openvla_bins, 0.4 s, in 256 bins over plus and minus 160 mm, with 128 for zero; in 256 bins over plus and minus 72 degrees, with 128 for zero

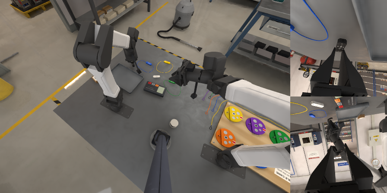R 140 -98 597, -77 -28 57, -54 76 -36, 28. L -89 -242 809, -10 -10 99, -96 28 -7, 15. Camera 626, 0 -47 -88

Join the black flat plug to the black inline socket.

128 128 128 128 128 128 94 124 129 139 127 123 130 17
